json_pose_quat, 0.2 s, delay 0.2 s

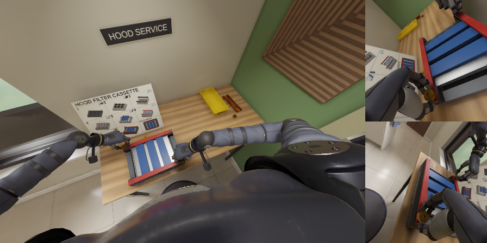R 282 -73 86, 0 0 -100, 17 99 0, 21, tips 14 29 124, 24 65 126, 6 65 125, -10 41 59, -21 41 53. L 456 221 85, 1 1 -100, -27 96 1, 21, tips 16 -29 124, 24 -66 126, 6 -63 126, -10 -42 58, -22 -41 53. Base. Head -18 58. Camera 118 -22 747, 50 -16 -85, -31 -95 0
{"right": {"position": [0.282, -0.073, 0.086], "rotation": [0.002, -0.085, -0.996, -0.001], "gripper": 0.021, "thumb": [0.014, 0.029, 0.124], "index": [0.024, 0.065, 0.126], "middle": [0.006, 0.065, 0.125], "ring": [-0.010, 0.041, 0.059], "little": [-0.021, 0.041, 0.053]}, "left": {"position": [0.456, 0.221, 0.085], "rotation": [0.005, -0.136, 0.991, 0.006], "gripper": 0.021, "thumb": [0.016, -0.029, 0.124], "index": [0.024, -0.066, 0.126], "middle": [0.006, -0.063, 0.126], "ring": [-0.010, -0.042, 0.058], "little": [-0.022, -0.041, 0.053]}, "base": [0.000, 0.000, 0.000], "head": [-0.315, 1.013]}

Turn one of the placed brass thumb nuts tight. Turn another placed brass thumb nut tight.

{"right": {"position": [0.280, -0.072, 0.086], "rotation": [0.001, -0.461, -0.887, -0.001], "gripper": 0.006, "thumb": [0.018, 0.035, 0.123], "index": [0.023, 0.061, 0.125], "middle": [0.006, 0.061, 0.124], "ring": [-0.010, 0.042, 0.058]}, "left": {"position": [0.453, 0.220, 0.085], "rotation": [0.000, 0.257, 0.966, 0.003], "gripper": 0.006, "thumb": [0.015, -0.031, 0.123], "index": [0.023, -0.060, 0.124], "middle": [0.006, -0.060, 0.124], "ring": [-0.010, -0.042, 0.059], "little": [-0.021, -0.040, 0.054]}, "head": [-0.318, 1.011]}
